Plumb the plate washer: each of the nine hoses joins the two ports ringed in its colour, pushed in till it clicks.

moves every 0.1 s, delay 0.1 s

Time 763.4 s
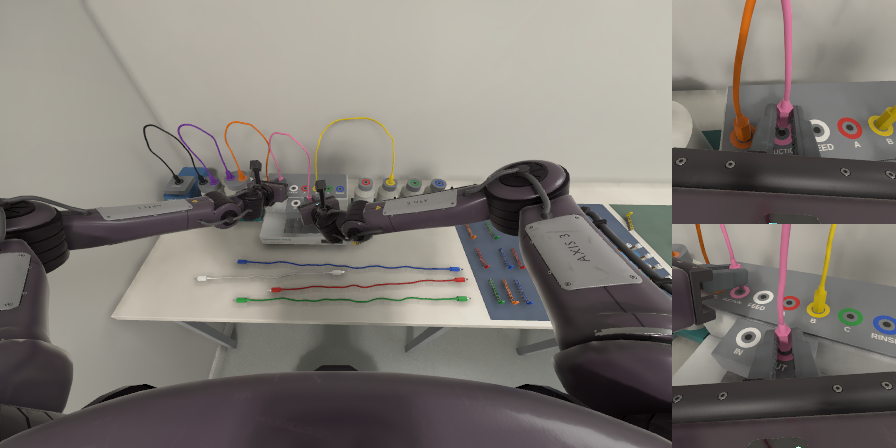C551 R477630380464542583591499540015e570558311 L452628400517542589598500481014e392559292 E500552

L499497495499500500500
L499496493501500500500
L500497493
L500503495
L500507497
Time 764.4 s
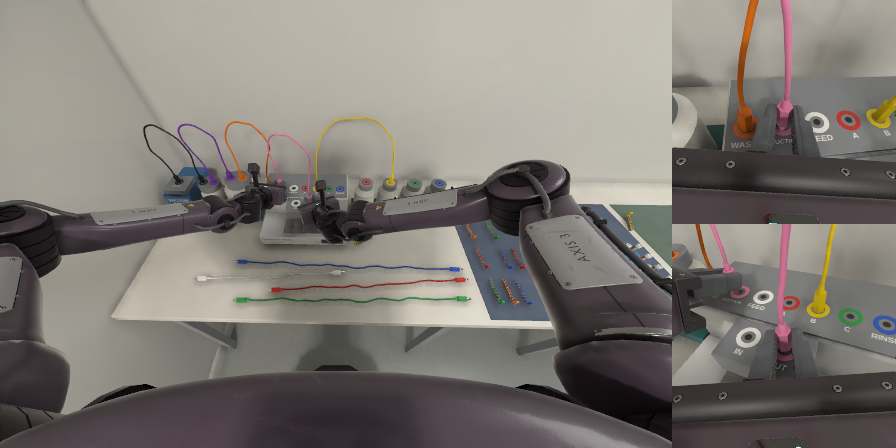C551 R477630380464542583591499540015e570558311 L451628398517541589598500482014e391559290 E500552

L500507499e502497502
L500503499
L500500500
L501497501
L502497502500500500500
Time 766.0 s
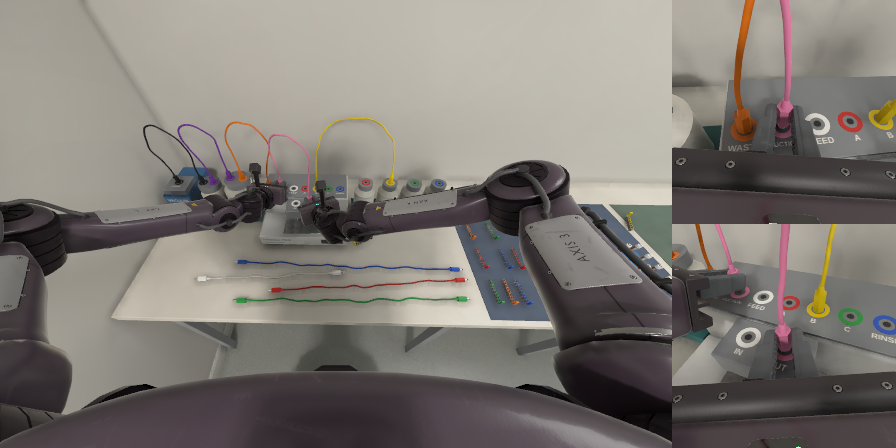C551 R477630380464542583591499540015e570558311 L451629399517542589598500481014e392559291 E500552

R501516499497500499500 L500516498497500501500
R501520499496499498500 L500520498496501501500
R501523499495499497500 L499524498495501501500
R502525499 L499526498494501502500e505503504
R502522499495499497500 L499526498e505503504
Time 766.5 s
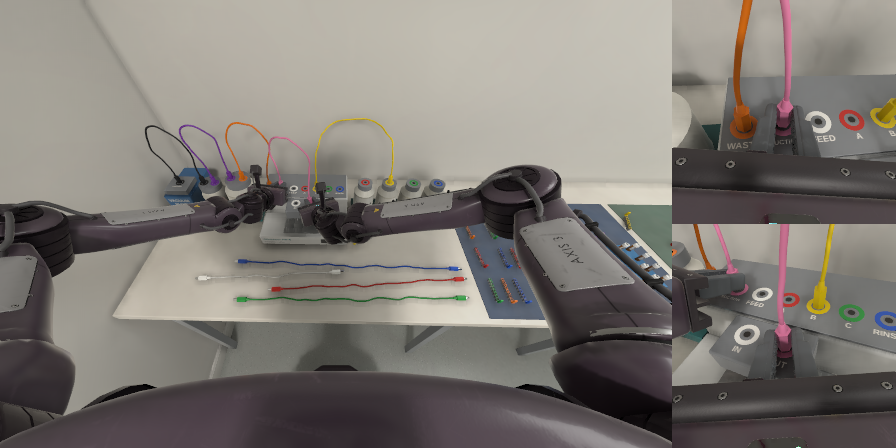C551 R477632382464542583592500540015e568561312 L451631401517542589598499482014e392561293 E500552

Le503502502
hold
hold
hold
R501516499496499497500 L499516498495501501500
R501510499497499498500 L499510498497501501500
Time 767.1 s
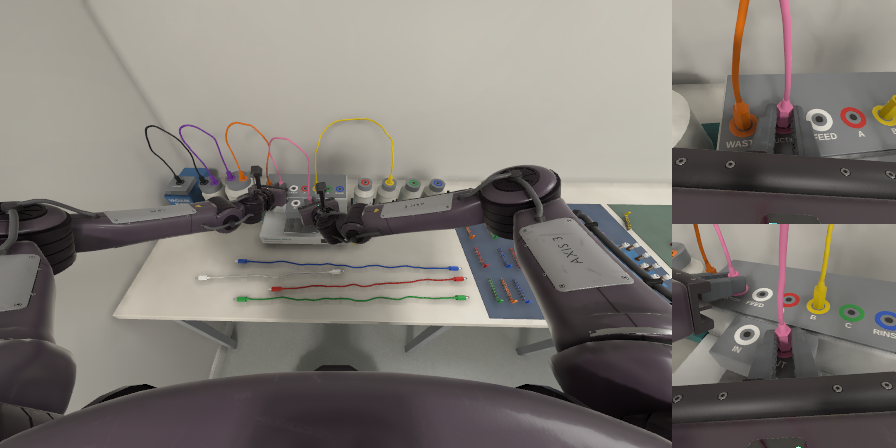C551 R477632382464541583592500540015e568561312 L451632401517542589598500481014e393561294 E500552

R501504499498499498500e502497500 L499504499498500501500
R501499499499499499500e500495501 L500499499499500501500
R501498499 L500497499
R501497499500500499500
hold
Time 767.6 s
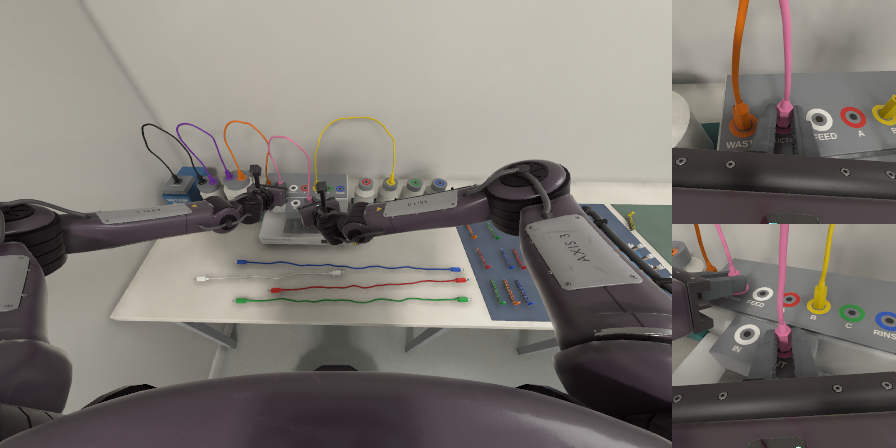C551 R477631379463542583591500541015e570558309 L451631397517543589598500481014e392559290 E500552

hold
hold
R501498499501500500512 L499497499501500500512
hold
hold
L500498499
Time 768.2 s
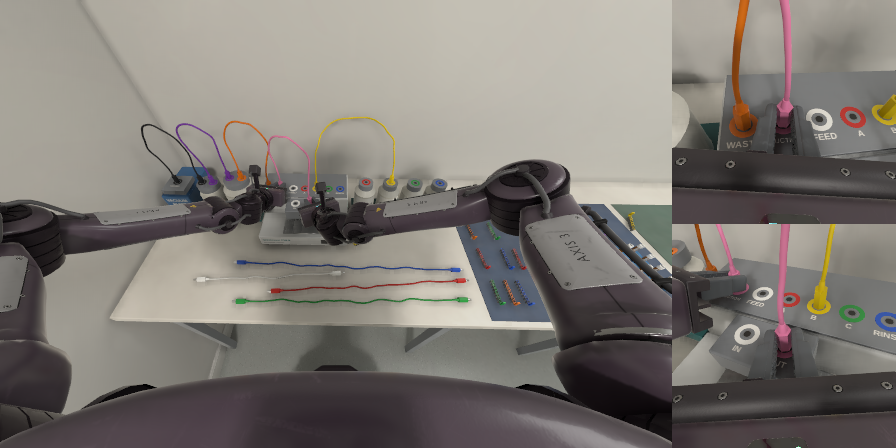C551 R477631379463542583591500541015e570558309 L451631397518543589598500480014e392559289 E500552

hold
R502500499500500500500
R502500497 L501499497
R504498492 L500496492
R507494486 L498492486
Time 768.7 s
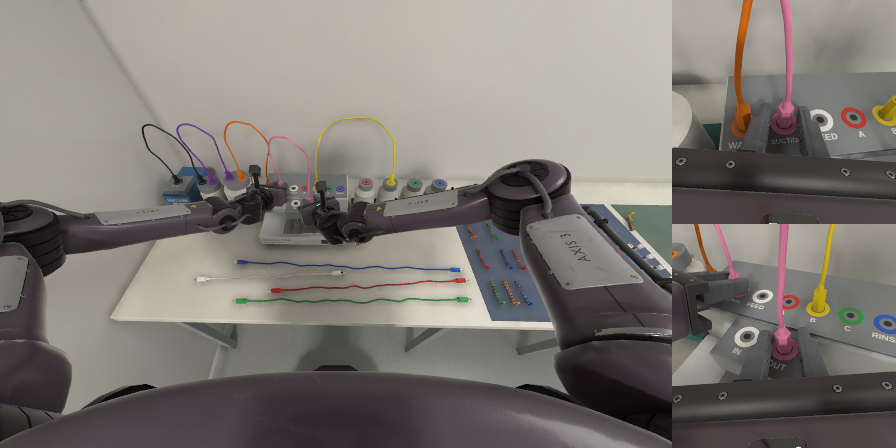C551 R477630379463542583591500541027e570558309 L451631397517542589598500481026e392559289 E500552

R511489478 L496488477500500501500e488490489
R517484475500499498500e520485496 L494484472500502502500
R526481478500496495500e527479493 L493480474500505505500
R533479483499493492500e533474489 L491478479500508508500
R540479488498491489500e538471483 L490478483499511511500
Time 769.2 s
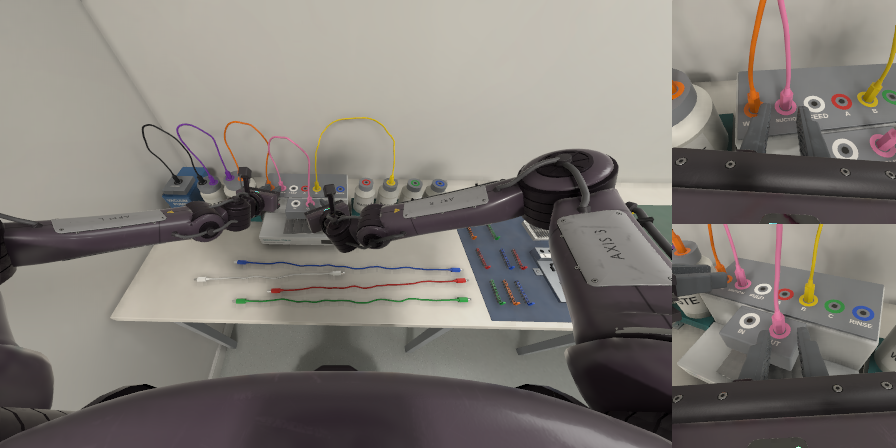C551 R485624369463543582590496543027e581551307 L448624386519543588597503478026e384554281 E500552

R544479492498490487500e539469478 L489479486498512513500
R546481493498490486500e539477474 L488481486498513514500
R546484493497490486500e540487470 L487483486498513514500
R546487492496490487500 L487486485497513514500
R546490492496490487500 L487489486496512513500
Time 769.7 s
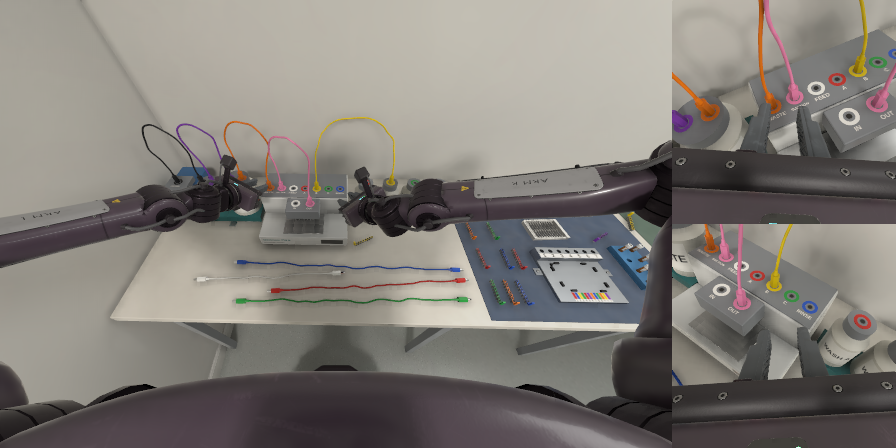C551 R508613364460555573578478559027e602538294 L441613378527551582586525456026e376546268 E500552

R546493492496490486500e526495471 L487492486495512513500
R546495493495491486500e522498473 L486495486494512514500
R546497493494491487500e517496476 L486497486494511514500
R546499492494491487500 L486499486494511514500
R546501492494492486500e511501483 L485501485493511513500
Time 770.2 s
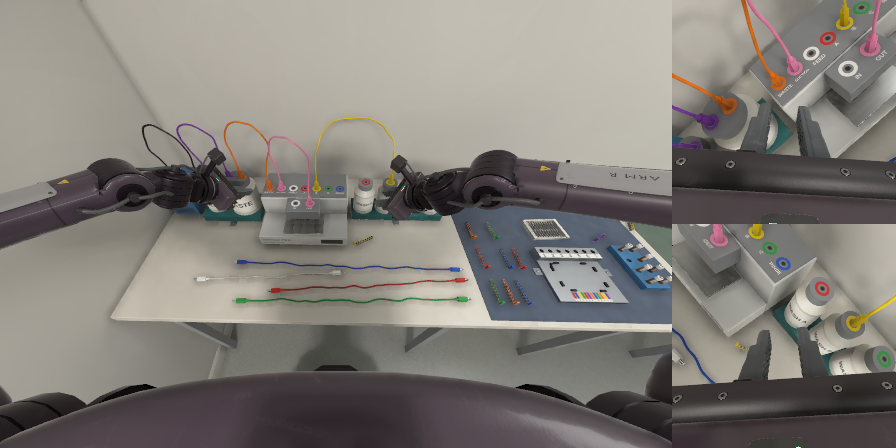C551 R533610361464571560558467574027e617535278 L434609371529566569565539435026e373543262 E500552

R547502492493492486500e508504487 L485501485492510513500
R547502492492492486500e506499489 L485501485492510514500
R546501492492493487500e502494493 L486502485491510514500
R543501492492493487500 L486502486491509514500
R537501493492493486500 L487501487491508514500
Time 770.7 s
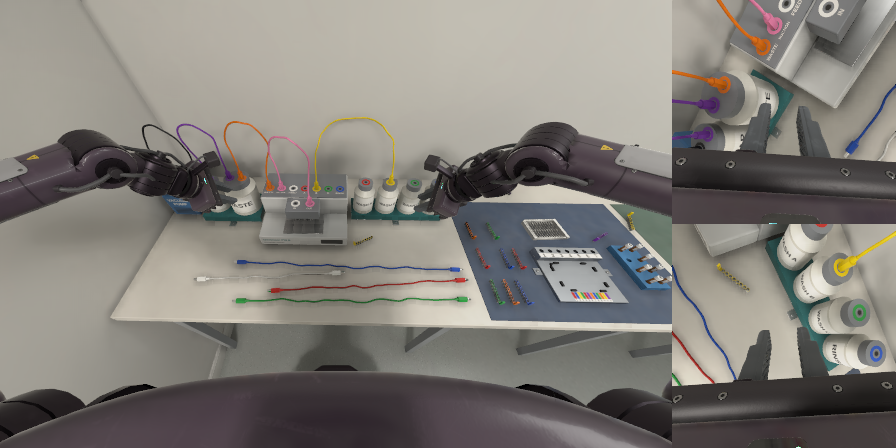C551 R558611357475586545537465586027e622534269 L425610363523582553540542418026e373539262 E500552

R527501495492494486500 L490501490490508514500
R517501496491495486500 L493502493489508514500
R509503496490495486500 L495504495489507514500
R504506497490495486500 L496507496489506514500
R503511497490495486500 L497512495488505514500
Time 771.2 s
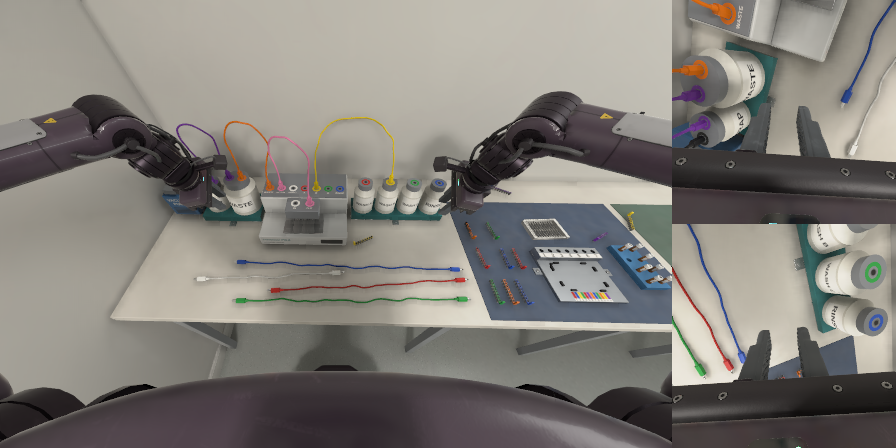C551 R571612354494596528518474595027e616528275 L420611359506594534516532407026e379532272 E500552

R503518496490496487500 L497518495488505514500
R503527496490497487500e468498533 L498526496488505514500e532495536
R504534496490497487500e465504535 L497534496488504514500e536502537
R504540497491497486500e462512535 L497540496489503514500e538511537
R504544497492498486500e460520534 L497544496490502514500e539519535
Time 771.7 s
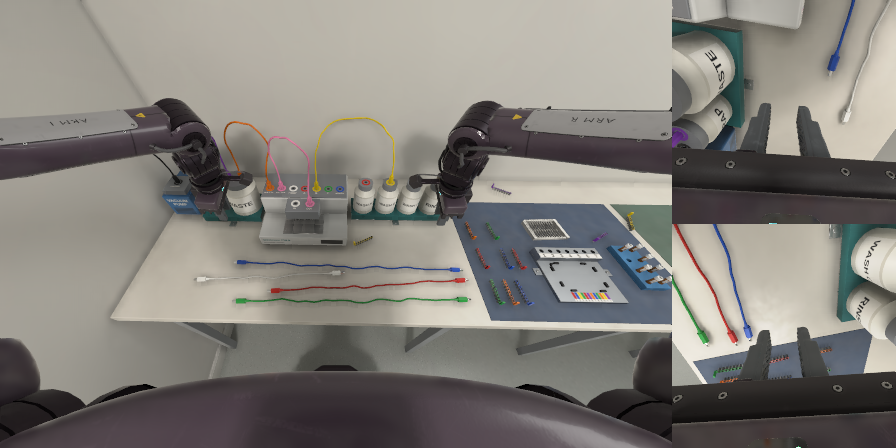C551 R573624353518598509506490599027e601526292 L418624357483598512501512401026e394529290 E500552

R503545497493499486500 L497545497493501514500e540525532
R503540497496500487500 L497541497496501513500e537526526
R502529498499500491500 L498529497498501510500
R501516498500500494500 L499516498500500506500
R501506497 L499506497501500503500
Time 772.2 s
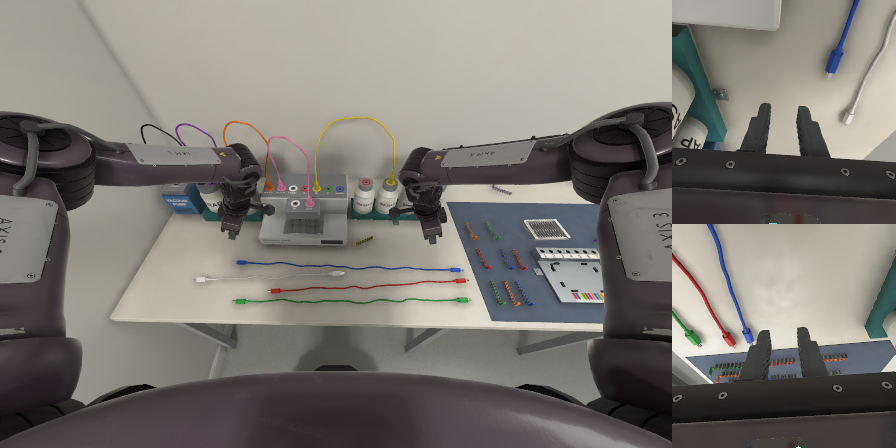C551 R575646351540591499503500600027e583538304 L417646355460592500497499400026e412539303 E500552

hold
L500499499
hold
R500500500 B498498500
B488492498
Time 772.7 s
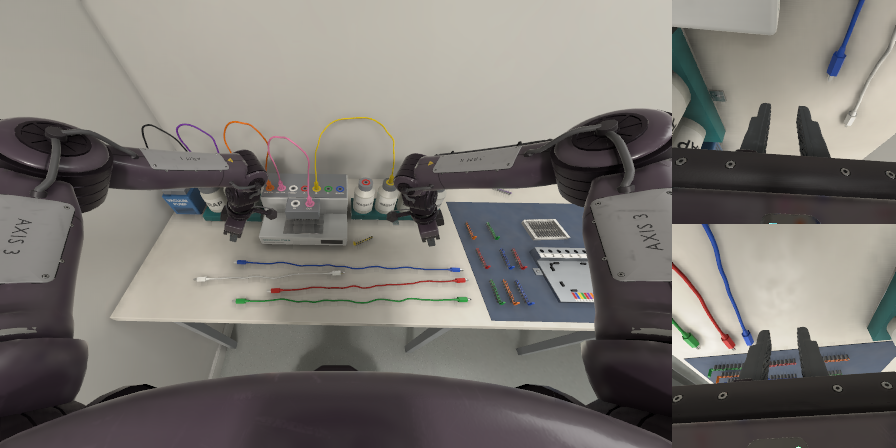C551 R575648352543590499503499600027e581539306 L416648356458591501497500400026e414541305 E500552

B475485496
B465479495
B464479496
B472483497
B486492498
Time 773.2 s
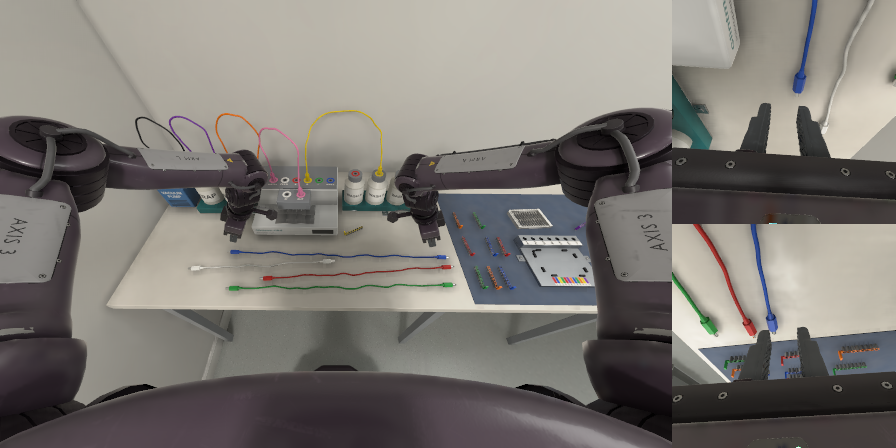C551 R575648351542591499503499600027e582539306 L417647355458591501497500400026e413540304 E500552

hold
hold
hold
hold
hold
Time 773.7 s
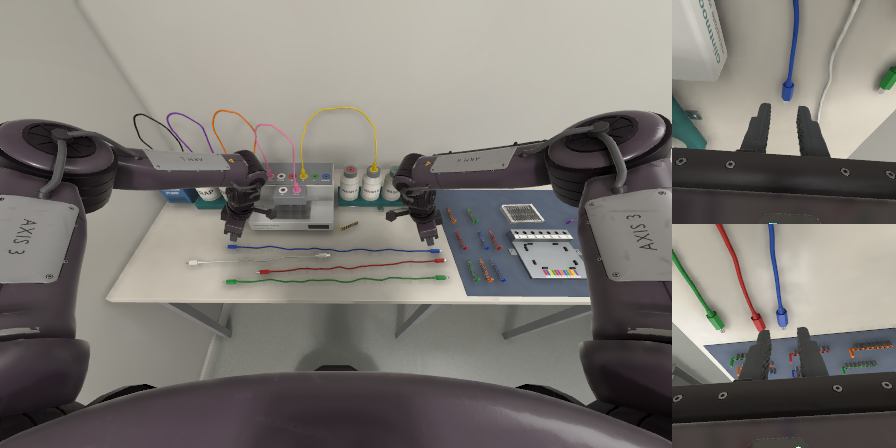C551 R575649352543590498503500600027e581540304 L417649355458591500498499400026e415541303 E500552

hold
hold
hold
hold
R502504500 L497504499
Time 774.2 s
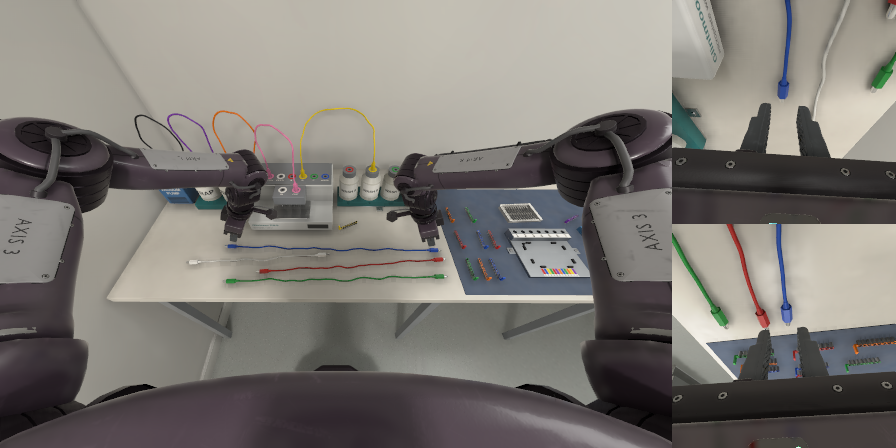C551 R575648352542591499503499600027e580539307 L416648356458591501497500400026e414541305 E500552

R507508498 L494508498
R512515498 L489515499
R514521500500499500500 L486521500e497523500
R514524501e503524501 L486524500500499500500e495529499
R511522502e505526499 L487523500e498526498
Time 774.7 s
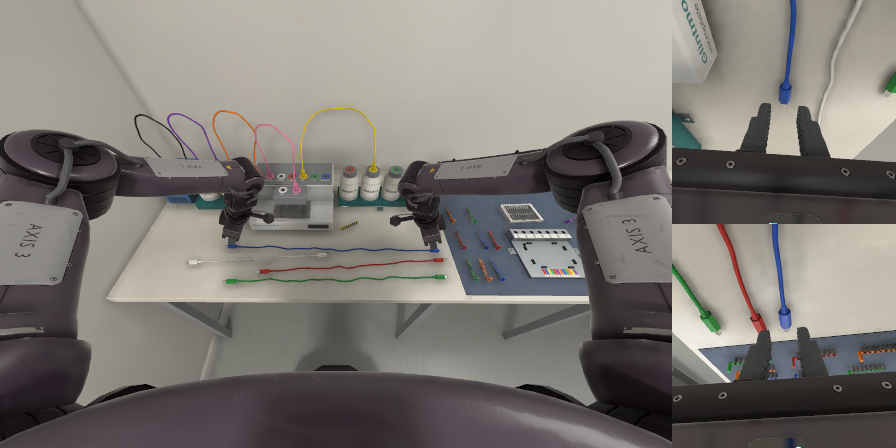C551 R579654352543590499503500600027e581543307 L412654356458591501497500400026e412546305 E500552

R509519500e503524499 L491519499e500523499
R506516498e501521499 L495516498e502519499
R503511498e500516499 L497511498e504513500
R502507499e499512500 L499506499e504510500
L500503499e504507501
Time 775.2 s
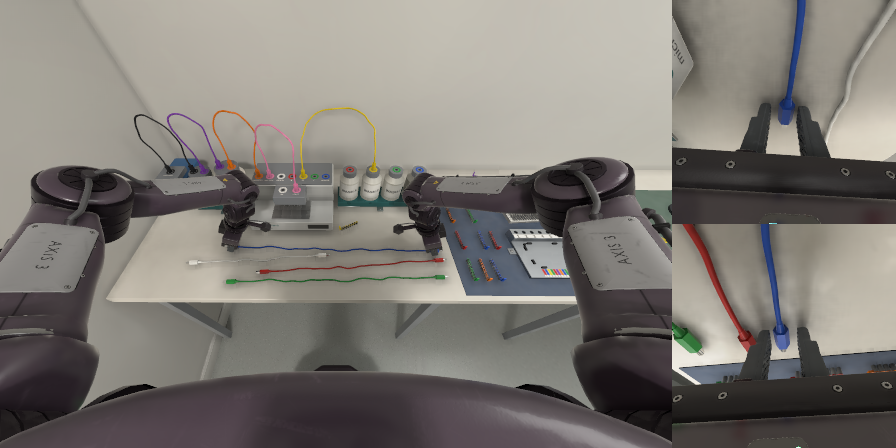C551 R583665353543590499502500600027e584555305 L408665356458591500498500400026e411557303 E500552

R500501499 Le504504501
hold
R500501499500500500481 L500501498500500500482
hold
hold
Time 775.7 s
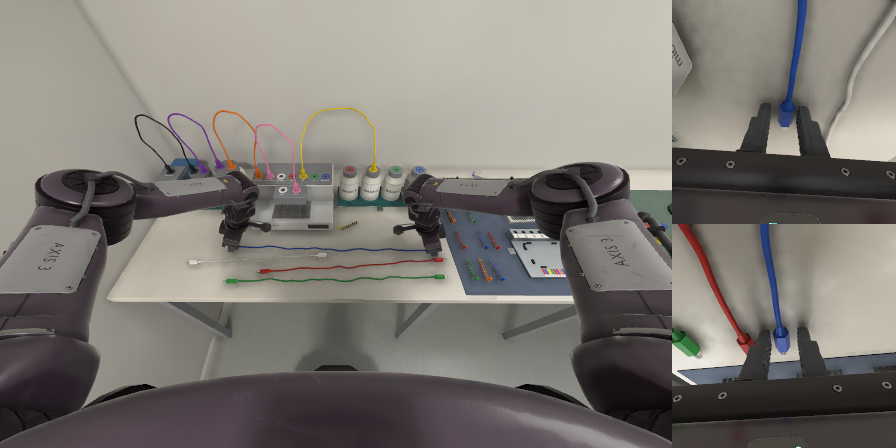C551 R583666353543590499502500600027e584556305 L408666357457590501498500400026e411558304 E500552

hold
hold
hold
hold
hold
R500497499 L500498500
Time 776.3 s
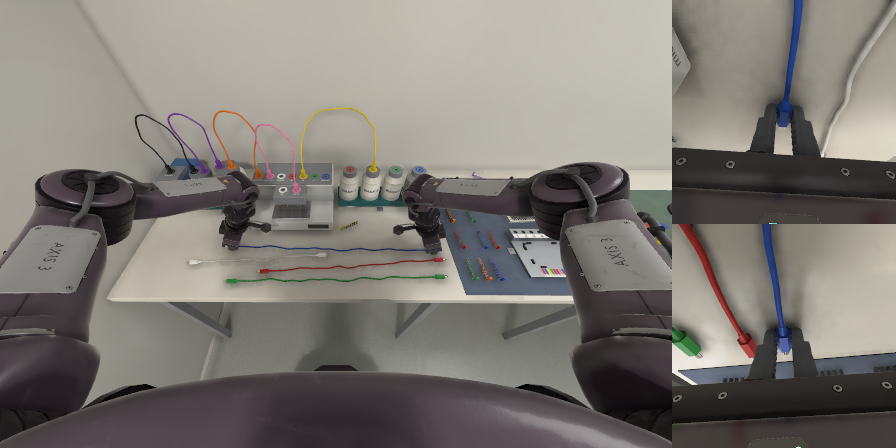C551 R583666353543590499502500600014e584556306 L408666356457590501498500400015e411558304 E500552

R500492499500500501500 L500493500500500499500
R499484499500500502500 L501484499500500498500
R498475498501500503500 L503475497501499497500
R496465498501501505500 L504466497501498495500
R496459499502502508500 L506459498502498492500
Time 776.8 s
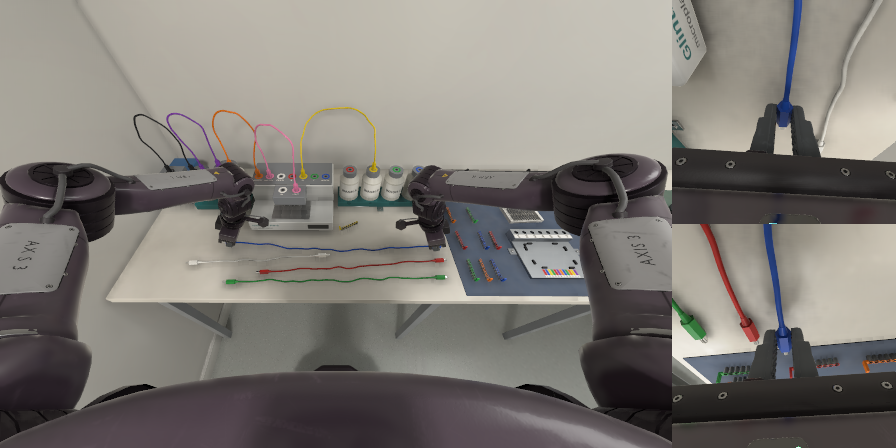C551 R583658352539592500502499600014e588551303 L409658356461592501499501400015e407553301 E500552

R496455500503503510500 L508456500503498489500
R497454502504503512500 L509455501505497488500e479476484
R499455503506504513500 L511456503506495487500
R502458505508505513500e525482476 L513458504507494486500
R504461507508506513500e523488476 L514461506508494486500
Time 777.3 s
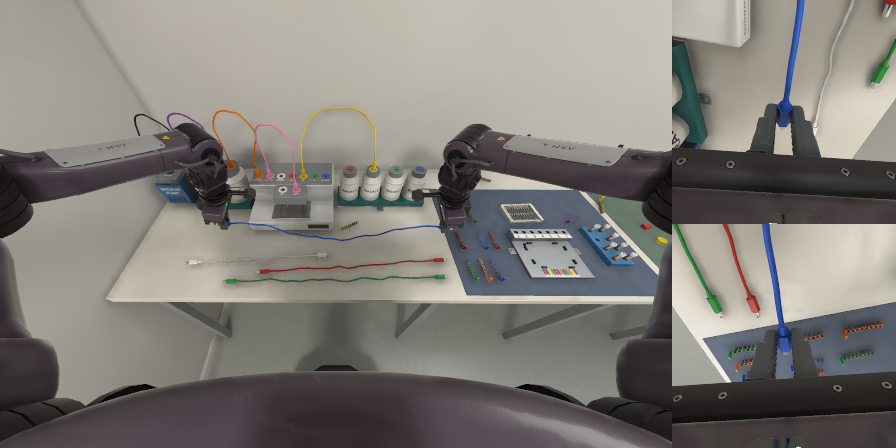C551 R581633354519598506510492599014e603539293 L414634358481598508507509401015e394541292 E500552

R506464508508507514500e521494477 L514464508509493486500
R509468510506507514500 L516469509507492486500
R510471512504508513500 L519472510505491486500
R510475513501510513500 L521476511501490487500
R509479513499511513500 L522479512498489487500
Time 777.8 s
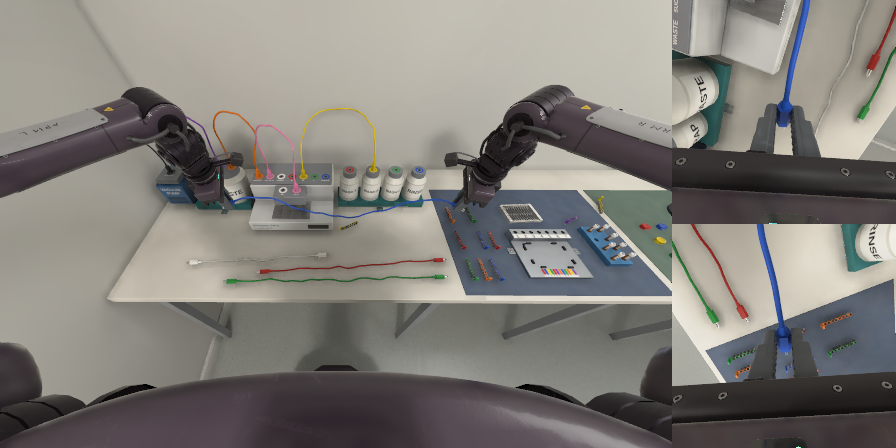C551 R585616361496599516527485595014e614536281 L423617363505598519525518405015e386538284 E500552

R508483514496511511500e489492511 L525484512496488488500
R507488513493511510500e482489519 L526488511494487489500e519496517
R505490514493512509500e478491522 L527491511493486490500e522492519
R504493513493513509500e476495523 L528493512494486491500e522496519
R504495513494514508500e477500522 L529496511495486492500
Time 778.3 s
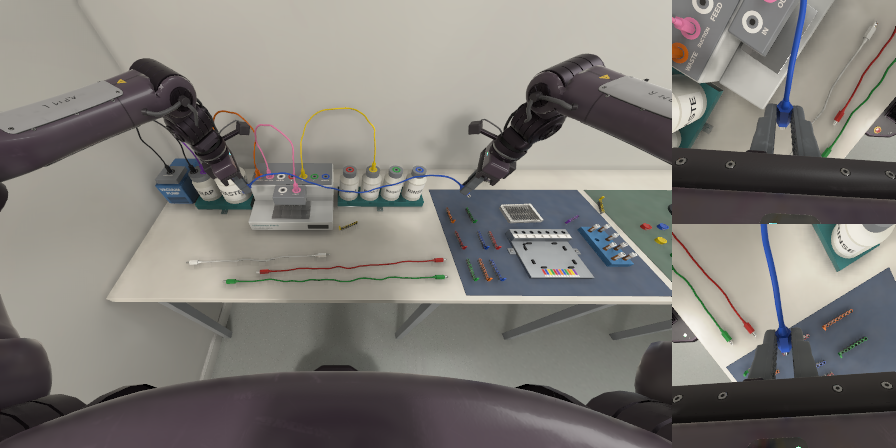C551 R589608368479597509548502587014e609532286 L437610370521597513550500413015e393535290 E500552

R503497513496515507500 L530497510496485493500
R502498513498515506500 L530499510497484494500
R501499512500515506500 L530500510499483494500
R500500512502515505500 L530501510502483495500
R499500511505515505500 L530502509505484495500
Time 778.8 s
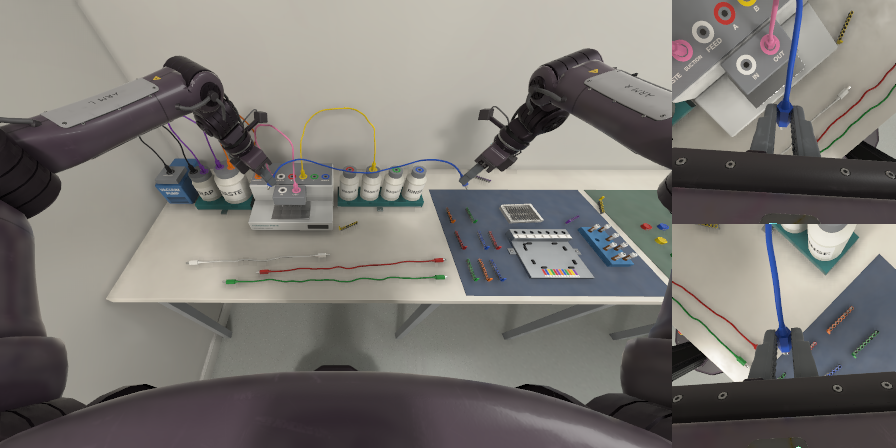C551 R591608376469594512570514570014e602534293 L453609377529594516573489433015e401538297 E500552

R498500509507515505500 L527503508508485495500
R497499508509514505500 L525504507509485496500
R496499508512512504500 L522503506511487496500
R495498507514510504500 L520503505513489495500
R495498506515509504500 L516503504515490495500
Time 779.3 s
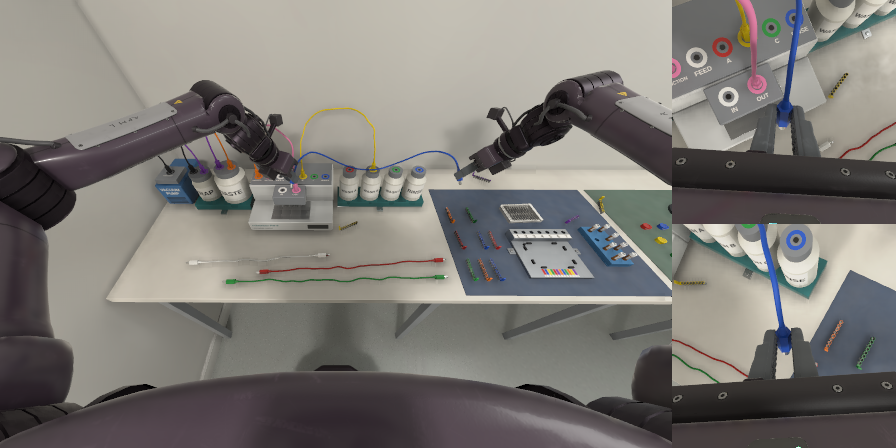C551 R590608383467587535585511552014e612540284 L467611382529588539588491453015e400544297 E500552

R494498505516508504500 L514502503516491496500
R493498504517508504500 L515502502516491497500
R493498505516508503500 L516502503516492497500
R491500509515507503500 L516503508514493498500
R489501515513506502500 L516503514512493498500
